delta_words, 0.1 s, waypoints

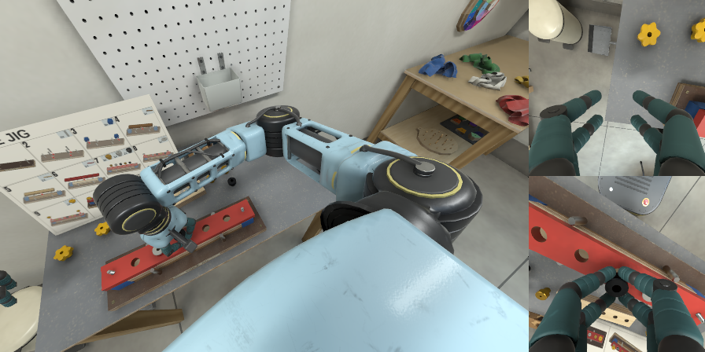R -211 472 146, -5 99 10, -53 5 -85, 2, tips 19 -9 130, 19 9 130, -19 9 130, -19 -9 130. L -548 456 3, 0 100 0, 80 0 61, 38, tips 19 27 131, 19 -27 131, -19 -27 131, -19 27 131. Base. Camera 577, 0 82 57, 100 0 0

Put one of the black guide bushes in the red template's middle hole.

R down 2 near 1 tipaway 0 close 2t499504498i500492496m500491496r500509496 L right 0 tipaway 0 close 1t500500500i500499500m500500500r500500500 B500499500
